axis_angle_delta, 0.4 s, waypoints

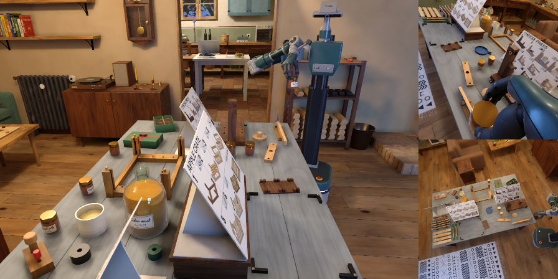R 501 -115 333, 19 33 -93, 86 -51 0, 42, tips 15 18 124, 24 75 125, 7 75 125, -10 43 56, -22 42 51. Base. Camera 2206 128 656, -83 -39 -40, -42 91 -1

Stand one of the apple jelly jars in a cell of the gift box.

position: 0.0 0.1 0.1; gripper: 2.8; thumb: 0.2 2.0 -0.4; index: -0.1 -1.1 -0.2; middle: 0.0 -0.9 -0.2; ring: 0.0 0.0 0.0; little: 0.1 -0.1 0.1
base: 1.0 -5.7 0.2
